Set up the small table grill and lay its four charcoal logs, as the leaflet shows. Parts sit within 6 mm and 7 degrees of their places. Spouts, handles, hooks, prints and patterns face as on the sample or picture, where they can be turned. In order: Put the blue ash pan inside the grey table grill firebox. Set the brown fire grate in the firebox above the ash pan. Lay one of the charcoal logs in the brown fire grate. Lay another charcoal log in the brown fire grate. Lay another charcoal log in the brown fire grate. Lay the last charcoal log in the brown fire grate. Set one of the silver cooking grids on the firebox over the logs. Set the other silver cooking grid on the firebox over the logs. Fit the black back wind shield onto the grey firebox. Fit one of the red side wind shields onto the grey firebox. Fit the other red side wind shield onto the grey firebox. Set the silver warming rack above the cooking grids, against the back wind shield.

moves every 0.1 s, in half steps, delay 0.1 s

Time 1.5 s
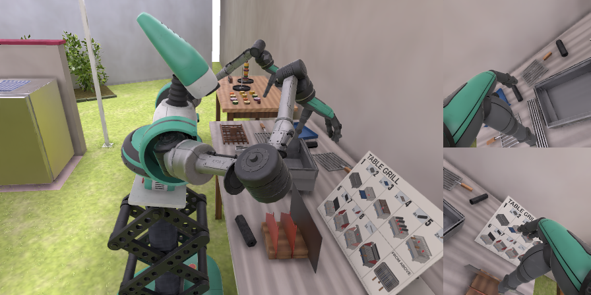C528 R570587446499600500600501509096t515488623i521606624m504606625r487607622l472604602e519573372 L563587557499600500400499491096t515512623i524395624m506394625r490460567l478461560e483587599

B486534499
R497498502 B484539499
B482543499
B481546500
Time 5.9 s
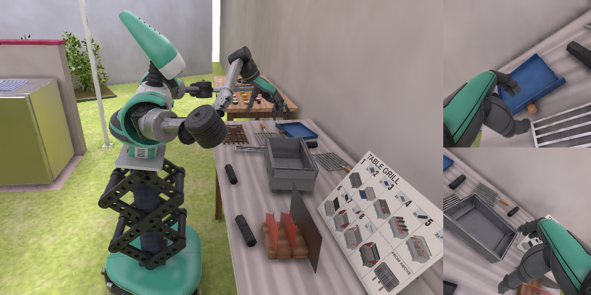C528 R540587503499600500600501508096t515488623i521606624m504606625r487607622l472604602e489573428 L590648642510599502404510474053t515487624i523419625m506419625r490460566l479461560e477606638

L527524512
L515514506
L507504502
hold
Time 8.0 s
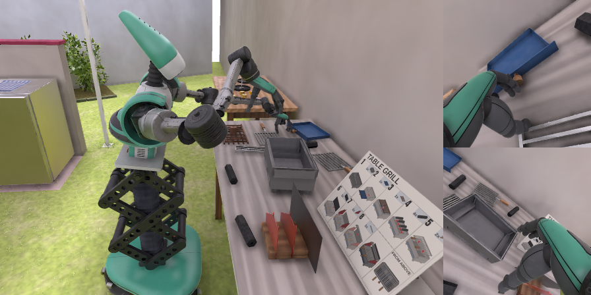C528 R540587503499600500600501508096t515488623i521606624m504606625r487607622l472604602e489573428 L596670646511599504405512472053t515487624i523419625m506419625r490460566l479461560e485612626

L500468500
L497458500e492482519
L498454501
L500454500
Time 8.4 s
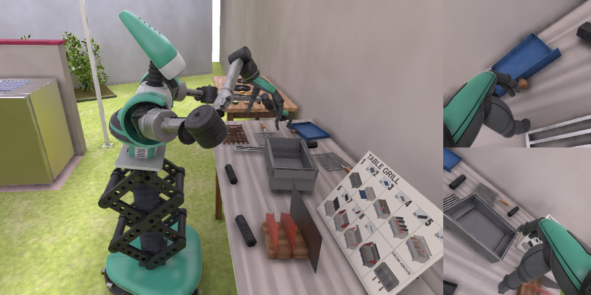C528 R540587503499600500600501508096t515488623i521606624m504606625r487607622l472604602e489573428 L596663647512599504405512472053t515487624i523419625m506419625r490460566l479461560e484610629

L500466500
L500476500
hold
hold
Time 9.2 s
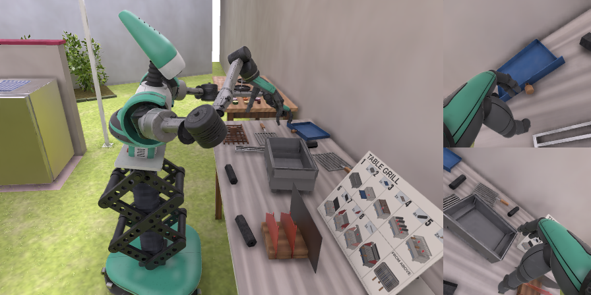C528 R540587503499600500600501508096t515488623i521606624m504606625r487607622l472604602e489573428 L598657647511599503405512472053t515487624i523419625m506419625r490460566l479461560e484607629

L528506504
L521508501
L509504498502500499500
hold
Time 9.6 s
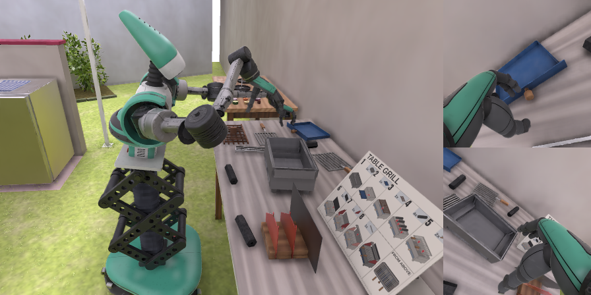C528 R540587503499600500600501508096t515488623i521606624m504606625r487607622l472604602e489573428 L602659647511599503405512472053t515487624i523419625m506419625r490460566l479461560e493602616

hold
hold
hold
hold
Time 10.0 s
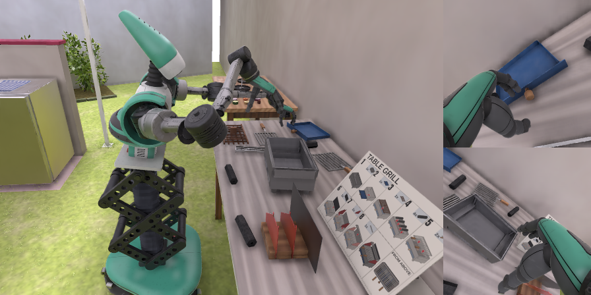C528 R540587503499600500600501508096t515488623i521606624m504606625r487607622l472604602e489573428 L602658647512599504405512472053t515487624i523419625m506419625r490460566l479461560e494602615

B503499500
L500500500 B510497500
B519496500
B526494500
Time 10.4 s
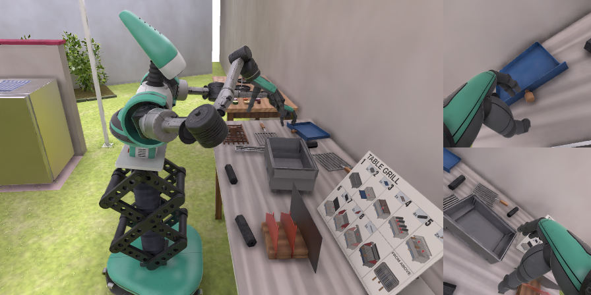C528 R541586503500600500600500508096t515488623i521606624m504606625r487607622l472604602e490573428 L604658647512599504405513472053t515487624i523419625m506419625r490460566l479461560e496602614

B529493500
B530492500
B528493500
B524494500
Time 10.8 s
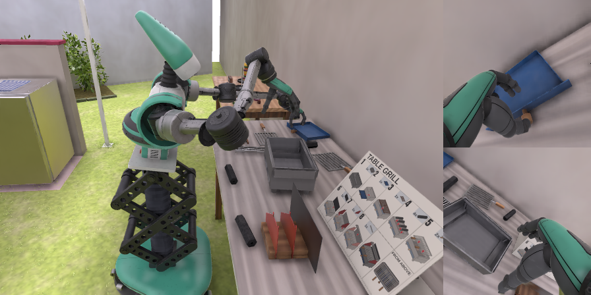C528 R556587501499600500600501508096t515488623i521606624m504606625r487607622l472604602e503573426 L618659645512599504405512472053t515487624i523419625m506419625r490460566l479461560e508602612

B517496500
B509498500
L496496501
hold
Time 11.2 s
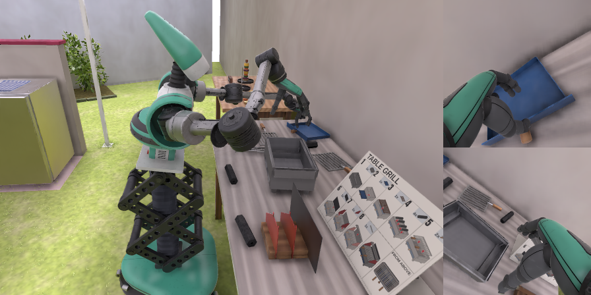C528 R563587500499600500600501508096t515488623i521606624m504606625r487607622l472604602e511573425 L625659644511599504405512472053t515487624i523419625m506419625r490460566l479461560e516602611

hold
hold
hold
L498498504
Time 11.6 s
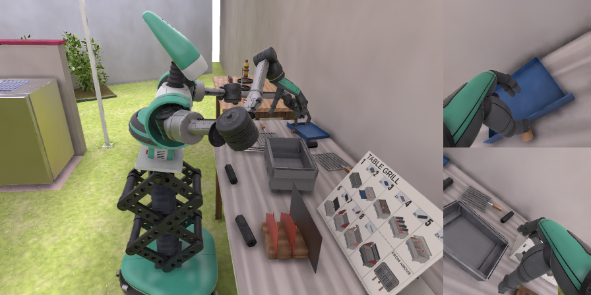C528 R561587500499600500600501508096t515488623i521606624m504606625r487607622l472604602e510573425 L624658644512599504405512472053t515487624i523419625m506419625r490460566l479461560e516602611

L489496506
L479496512
L471496515
L469494516
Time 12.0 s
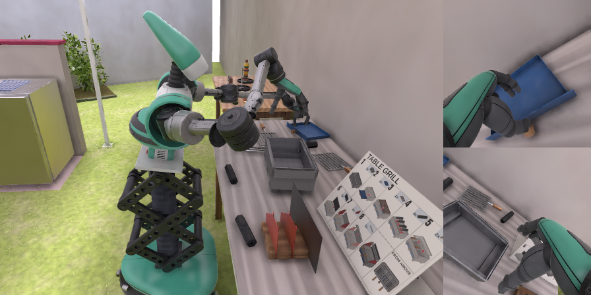C528 R562587500499600500600501508096t515488623i521606624m504606625r487607622l472604602e510573425 L621658645512599504405512472053t515487624i523419625m506419625r490460566l479461560e511605619

L471494515
L477494510
L485496507498502501500
L492498503
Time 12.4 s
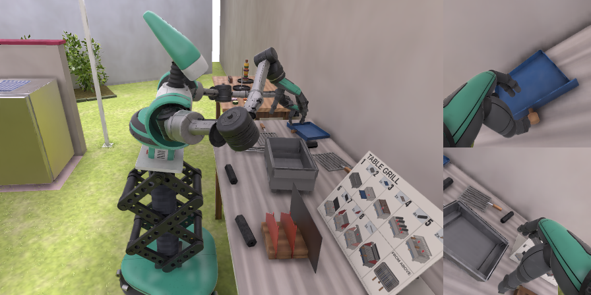C528 R562587500499600500600501508096t515488623i521606624m504606625r487607622l472604602e510573425 L616657648512599504405512472053t515487624i523419625m506419625r490460566l479461560e504608629

hold
hold
hold
L501506502
L501518502
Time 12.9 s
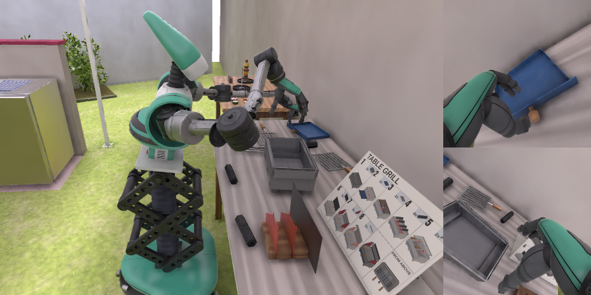C528 R562587500499600500600501508096t515488623i521606624m504606625r487607622l472604602e510573425 L615657649511599503405512473053t515487624i523419625m506419625r490460566l479461560e503608630

L501532502
L500540503
L500538500
L500532500
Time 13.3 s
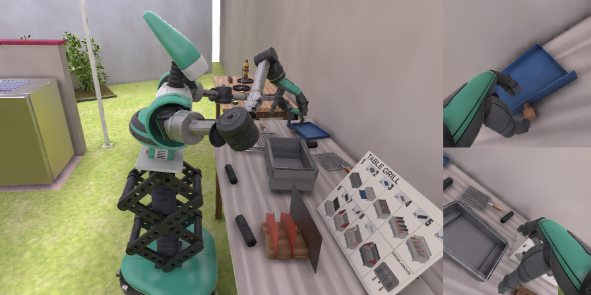C528 R562587500499600500600501508096t515488623i521606624m504606625r487607622l472604602e510573425 L616664649511599503405512473053t515487624i523419625m506419625r490460566l479461560e504610628

L498526501
L500522500
L500514500
L500508500
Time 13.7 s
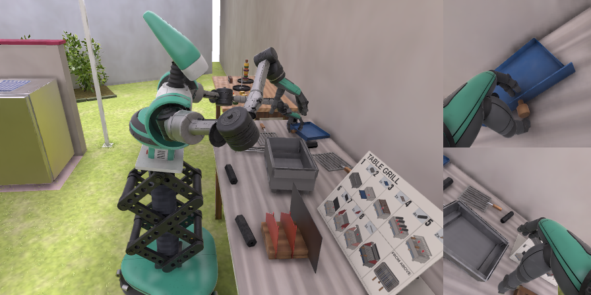C528 R562587500499600500600501508096t515488623i521606624m504606625r487607622l472604602e510573425 L616670649511599503405512473053t515487624i523419625m506419625r490460566l479461560e505612625

hold
hold
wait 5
Lt500494500i500505500m500504500
hold
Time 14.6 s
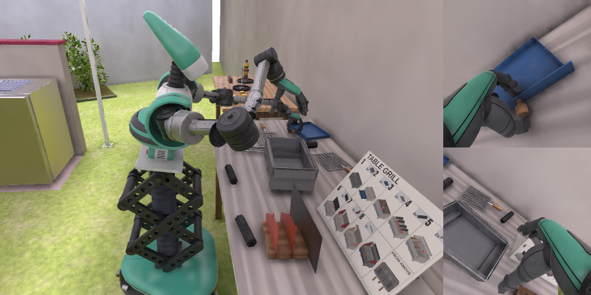C528 R562587500499600500600501508096t515488623i521606624m504606625r487607622l472604602e510573425 L616670649511599503405512473053t515487624i523419625m506419625r490460566l479461560e505612625

Li500505500m500504500
Lt500496500i500505500m501504500
Lm501504500
L499498498t500497500i500504500m500504500
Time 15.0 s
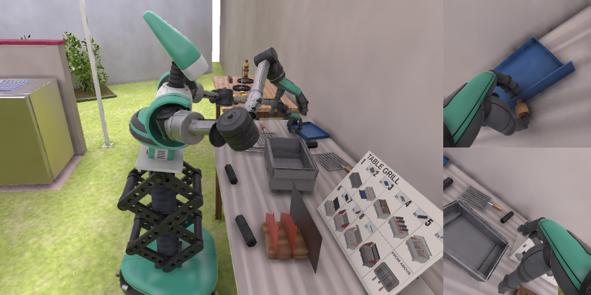C528 R562587500499600500600501508096t515488623i521606624m504606625r487607622l472604602e510573425 L616670649511599503405512473041t515481624i523426625m506425625r490460566l479461560e505612625

Lt500497500i500504500m500504500
Lt500496500i500504500m500504500
Lt500501500i500499500m500504500
Lt501487498i500505499m500505499r500500499l500500499
Lt502473492i499513497m499511496r500500497l501500497
Lt504461486i498519495m499517493
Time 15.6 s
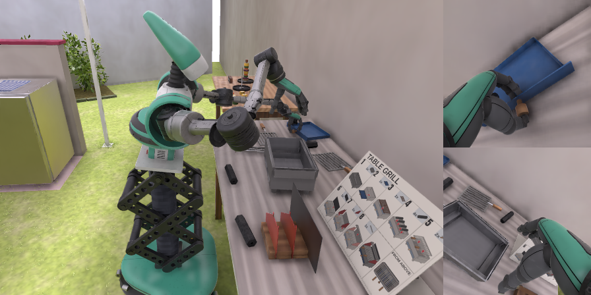C528 R562587500499600500600501508096t515488623i521606624m504606625r487607622l472604602e510573425 L616670649511599503405512473034t515478624i524429625m507429625r490460565l479461559e505612625

Lt504463486r500500497
L501496502t504462485i498520494m499519492r500500497l501500497
L501490502
L500482500r500500497
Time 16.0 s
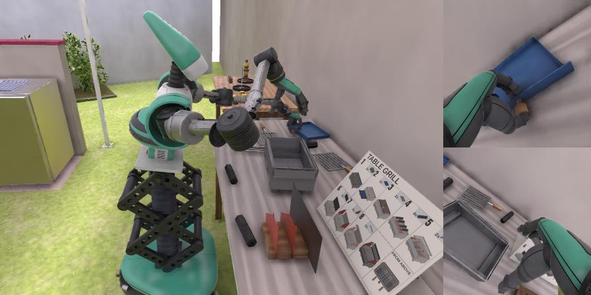C528 R562587500499600500600501508096t515488623i521606624m504606625r487607622l472604602e510573425 L616670649511599503405512473032t515477624i524430625m506429625r490460561l479461556e505612625

L500470500r500499497l500500498
L498460501
L499456498
L497458500t504462484i497521493m500519493r500499498l500499498
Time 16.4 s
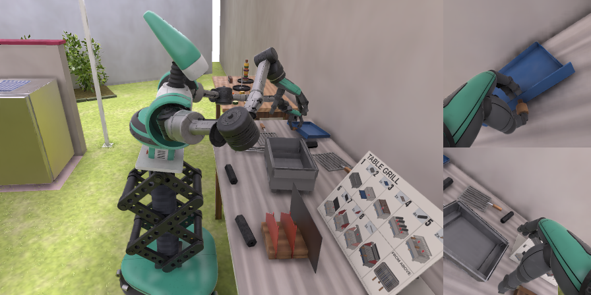C528 R562587500499600500600501508096t515488623i521606624m504606625r487607622l472604602e510573425 L616664649511599503405512473030t515475624i524430625m506431624r490459558l479461553e504611627

L500462500
L502470499
L500480497499500496500t505463485i497523493m499521491r499499499l500499499
hold
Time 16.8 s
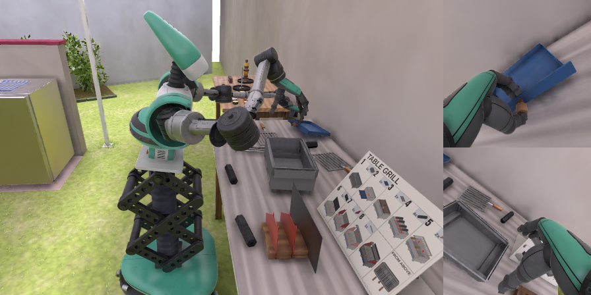C528 R562587500499600500600501508096t515488623i521606624m504606625r487607622l472604602e510573425 L616658649510599503404511473030t515475624i524430625m507430626r490459557l479460552e504608629

L500494500502500496500
L500496500
hold
L499496498
L498500501
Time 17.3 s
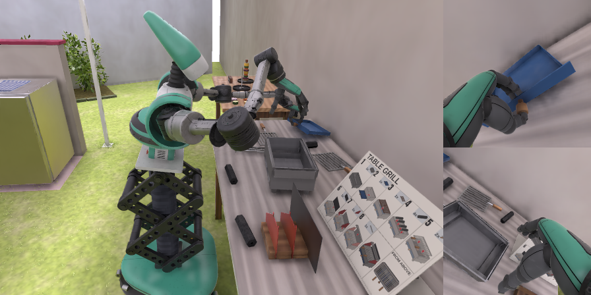C528 R562587500499600500600501508096t515488623i521606624m504606625r487607622l472604602e510573425 L616658649511599503405511472030t515475624i523430626m506430626r490458556l478459551e503608629

L498510501501500494500
L500518500
L499524498502500496500
L499524498e503502498
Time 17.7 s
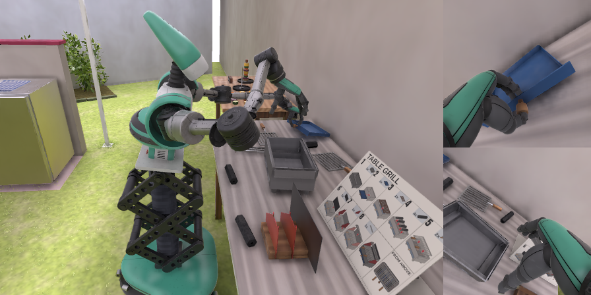C528 R562587500499600500600501508096t515488623i521606624m504606625r487607622l472604602e510573425 L616661649512599503405512472030t515475624i523430626m506430626r490458556l478459551e503610629

L499522498e503502498
L500516500e505504496
L497518500e505508496
L500512500i498520493m499518493r500499499l500499500e505504496
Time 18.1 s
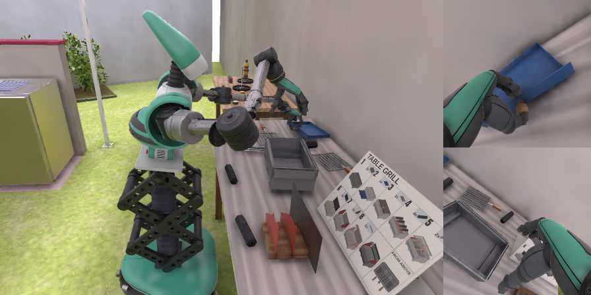C528 R562587500499600500600501508096t515488623i521606624m504606625r487607622l472604602e510573425 L616666649514599504405514473030t515477624i523432626m506432624r490458556l478459551e503611628

L498510501e506504495
L497506500t505459483e505502496
L497502500e506500498
Le506500498
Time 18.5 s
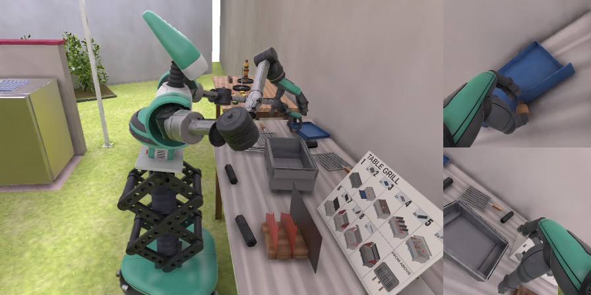C528 R562587500499600500600501508096t515488623i521606624m504606625r487607622l472604602e510573425 L616668649515599504405515473030t515477625i523433625m506433624r490457556l478458551e503612627

hold
hold
L500496500500500497500
hold
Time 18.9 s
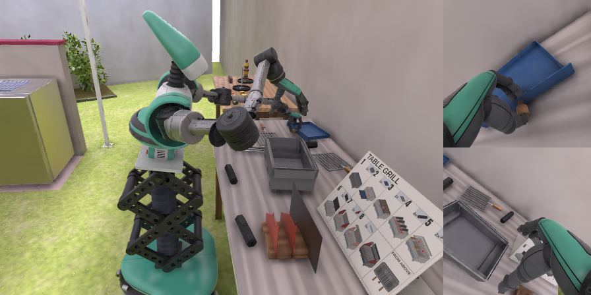C528 R562587500499600500600501508096t515488623i521606624m504606625r487607622l472604602e510573425 L616668649515599505405515473030t515478625i523433625m506433624r490457556l478458551e503612627

hold
hold
hold
L499500498498500504500t503472491i499512496m500511496
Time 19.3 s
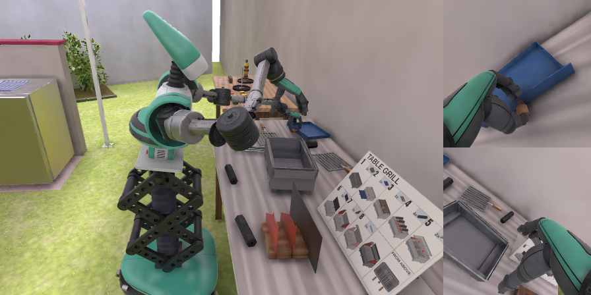C528 R562587500499600500600501508096t515488623i521606624m504606625r487607622l472604602e510573425 L616668649516599505405517473030t515477625i523433625m506433624r490457556l478458551e502612628

Lt500493499i500503499m500503499
Lt500501500i500499500m500499500
Lt500501500i500499500m500498500
Lt500501499i500498500m500498500
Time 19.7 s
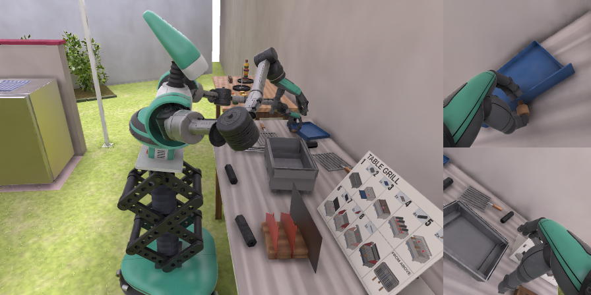C528 R562587500499600500600501508096t515488623i521606624m504606625r487607622l472604602e510573425 L616669649515599504405516473033t515480625i523432625m506432624r490457556l478458551e503612628

Lt500501499i500497500m500498500
Lt500506499i500493500m500493500r500501502l500501501
Lt500510500i500488500m500487501r501503503l501502505
Lt500507500i500491500m500489501r500502506l500501503
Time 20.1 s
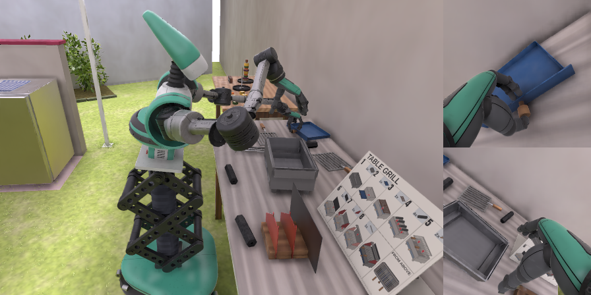C528 R562587500499600500600501508096t515488623i521606624m504606625r487607622l472604602e510573425 L616668649515599504405515473042t515483624i523426625m506427624r490458557l478459552e503612627

Lm500495501r500501504l501502506
hold
Lt500499500r500500502
L500498500r500500502l500500502
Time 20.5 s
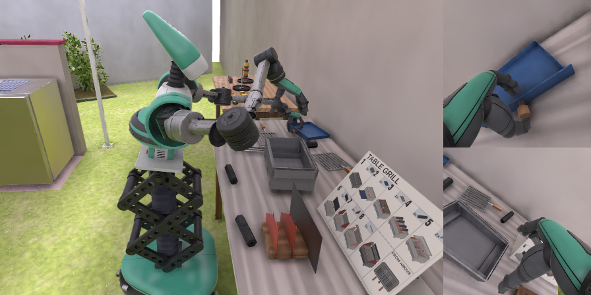C528 R562587500499600500600501508096t515488623i521606624m504606625r487607622l472604602e510573425 L616668649515599504405515473055t515489624i523419625m506419625r490459562l478461558e503612627

L498494501500500503500r500500502
L497486500498500504500r500500502
L497474500r500500502l501500501
L498464501r500500502
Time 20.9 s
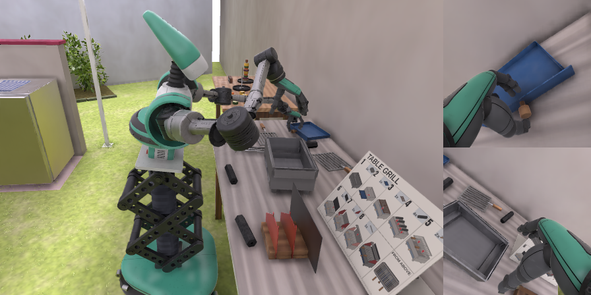C528 R562587500499600500600501508096t515488623i521606624m504606625r487607622l472604602e510573425 L615666649513599503405513473054t515488624i523419625m506419625r490460564l478461559e503611627

L500460500
L500464500r500500501
L500474500
L500484500
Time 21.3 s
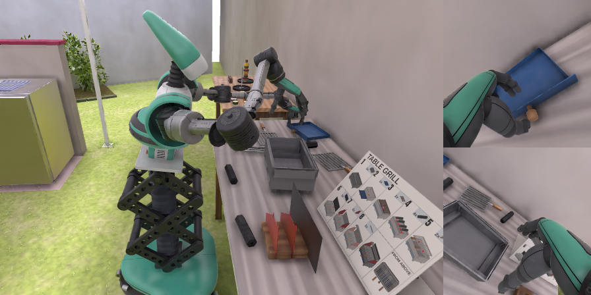C528 R562587500499600500600501508096t515488623i521606624m504606625r487607622l472604602e510573425 L615659649513599504405513473054t515488624i523419625m506419625r490460566l479461560e503609630

hold
hold
hold
L500508500501498502500
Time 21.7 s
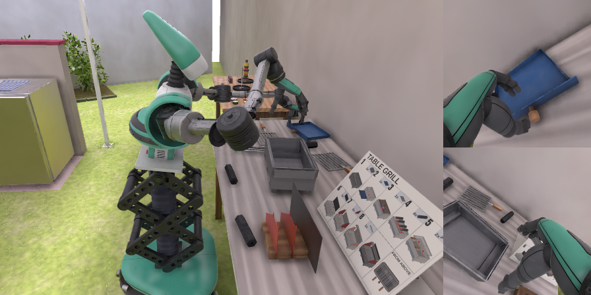C528 R562587500499600500600501508096t515488623i521606624m504606625r487607622l472604602e510573425 L616658649513599503405513473054t515488624i523419625m506419625r490460566l479461560e502608630

L500518500
L500530500
L500536503500500503500
L500536500
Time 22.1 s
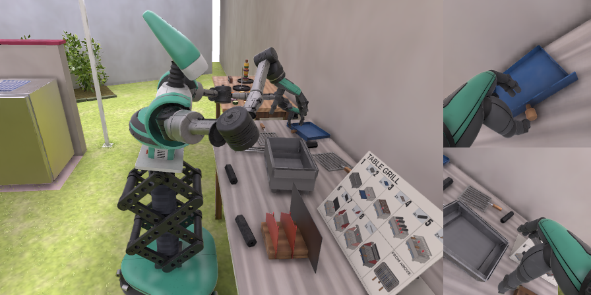C528 R562587500499600500600501508096t515488623i521606624m504606625r487607622l472604602e510573425 L616662649512599504405513472054t515488624i523419625m506419625r490460566l479461560e503609629

L500532500
L500526500
L500520500
L500512500
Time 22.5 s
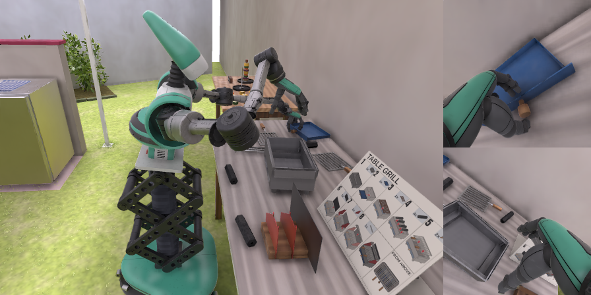C528 R562587500499600500600501508096t515488623i521606624m504606625r487607622l472604602e510573425 L616669649511599504405511472054t515488624i523419625m506419625r490460566l479461560e505611625

L499508498
hold
L500500500
hold
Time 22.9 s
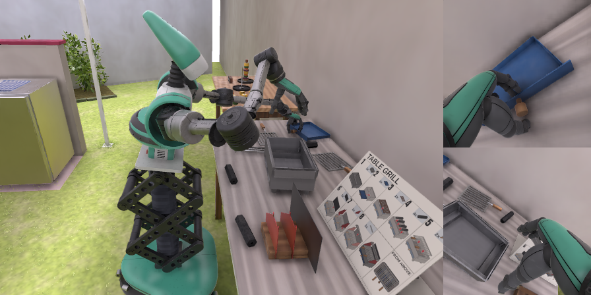C528 R562587500499600500600501508096t515488623i521606624m504606625r487607622l472604602e510573425 L616671649511599504405512472054t515488624i523419625m506419625r490460566l479461560e505612625

hold
Lt500497500i500503500m500503500
Lt500495500i500505500m500505500
Lt500495500m500505500
Lt500496500i500505500m500505500
Lt500496500i500505500m500505500
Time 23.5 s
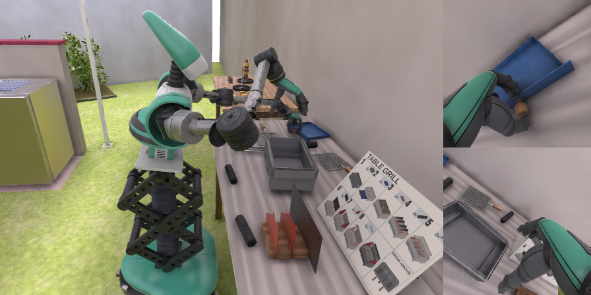C528 R562587500499600500600501508096t515488623i521606624m504606625r487607622l472604602e510573425 L616671649511599504405512472046t515484624i523423625m506423625r490460566l479461560e505612624

Lm500505500
Lt500496500i500504500m500505500
Lt500496500i500501500m501500500
Li500499500
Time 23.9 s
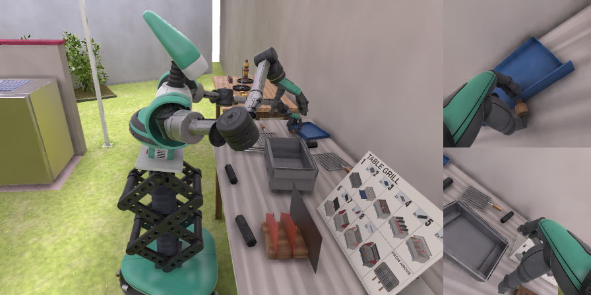C528 R562587500499600500600501508096t515488623i521606624m504606625r487607622l472604602e510573425 L616671649511599504405512472036t515480624i523428625m506429626r490460566l479461560e505612624

Lt501487498i500506499m500507498r500500499l500500499
Lt502474493i499514497m499515495r500500497l500500497
Lt504463486i498520494m499521492l501500497
Lr500500497
L500496500t504462485i498520494m499521492r500500497l501499497
L500494500
L500486500r500500497
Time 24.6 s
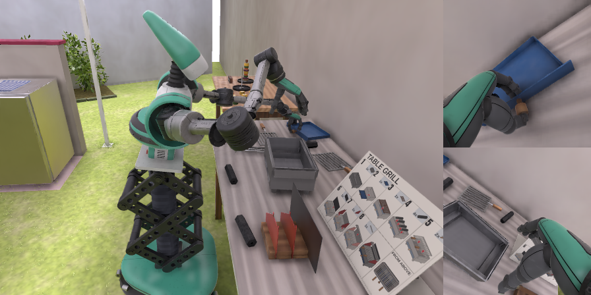C528 R562587500499600500600501508096t515488623i521606624m504606625r487607622l472604602e510573425 L616671649511599504405511472032t515477624i523430625m507430625r490460562l479461556e505612624

L500478500r500500497l500500498
L500466500
L499456498r500499497l500500498
L499450498500500497500
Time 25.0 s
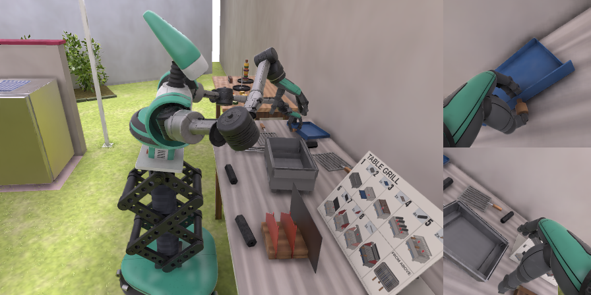C528 R562587500499600500600501508096t515488623i521606624m504606625r487607622l472604602e510573425 L616667649510599504405511472032t515476624i524429625m507429626r490460559l479460554e505611626

L500454500t504464486i497522493m499523490l500499498
L500466500
L500476500r499499499
hold
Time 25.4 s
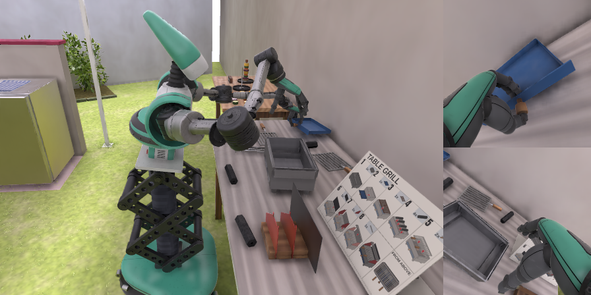C528 R562587500499600500600501508096t515488623i521606624m504606625r487607622l472604602e510573425 L615659649510599503405510472032t515476624i524429626m508429627r490459557l479459551e504608628

L500492500501500494500
hold
hold
hold
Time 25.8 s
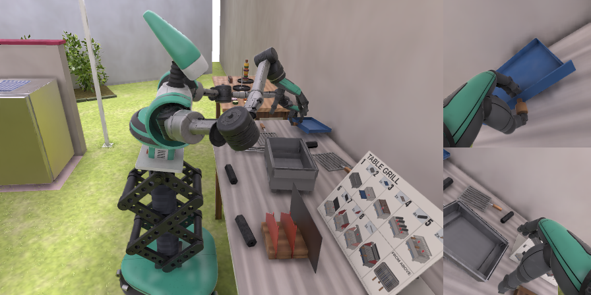C528 R562587500499600500600501508096t515488623i521606624m504606625r487607622l472604602e510573425 L615658649511599503405511472032t515476624i524429626m508429627r490458556l478459551e503608629

hold
L500490500502500496500
L500482500
L500472500
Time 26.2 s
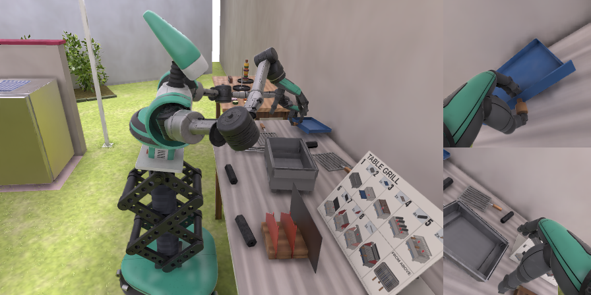C528 R562587500499600500600501508096t515488623i521606624m504606625r487607622l472604602e510573425 L616658649511599504405512472032t515476624i524429626m508429627r490458556l478459551e503608629

L498464501
L498462501
L500462500e500480510
L499468498e501482507
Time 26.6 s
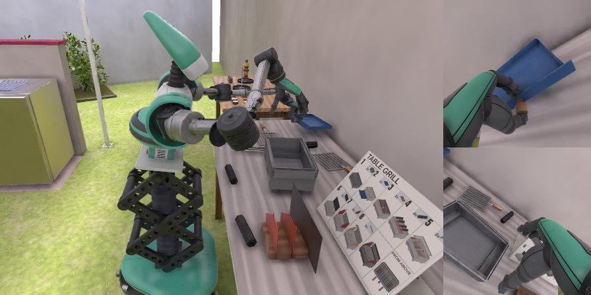C528 R562587500499600500600501508096t515488623i521606624m504606625r487607622l472604602e510573425 L616652649511599504405512472032t515476624i524429626m508429627r490458556l478459551e503606630

L497478500e499492506
L499488498e501500504
Le501502504
hold
